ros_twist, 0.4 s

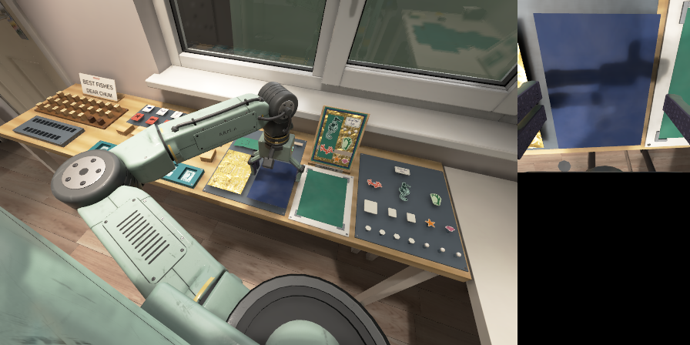R 613 179 37, 1 -5 -100, 14 -99 6, 120. Base. Camera 224 36 546, 56 30 -77, 46 -89 0

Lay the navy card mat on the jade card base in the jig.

twist: {linear: {x: -0.008, y: 0.012, z: -0.029}, angular: {x: -0.01, y: 0.01, z: 0.00}}
gripper: {position: 0.120}
cmd_vel: {linear: {x: 0.000, y: 0.000}, angular: {z: 0.000}}
